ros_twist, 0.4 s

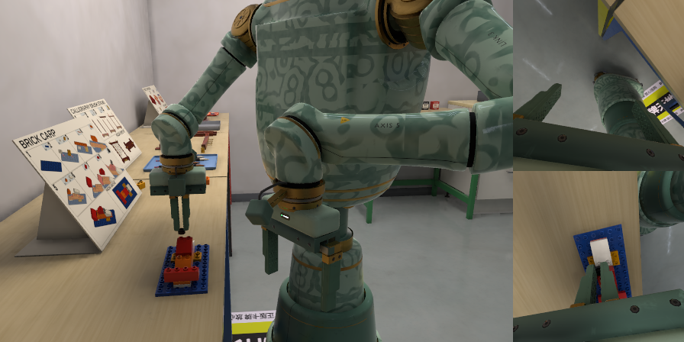R 349 -96 81, 1 0 -100, -86 52 0, 8. L 336 256 106, 0 0 -100, 0 -100 0, 110. Base. Camera 678 628 410, -57 -78 -26, -80 59 -2

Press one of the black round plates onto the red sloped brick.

right_twist: {linear: {x: 0.004, y: 0.004, z: -0.040}, angular: {x: 0.00, y: 0.01, z: 0.02}}
right_gripper: {position: 0.000}
left_twist: {linear: {x: 0.000, y: 0.000, z: 0.000}, angular: {x: 0.00, y: 0.00, z: 0.00}}
left_gripper: {position: 0.110}
cmd_vel: {linear: {x: 0.000, y: 0.000}, angular: {z: 0.000}}
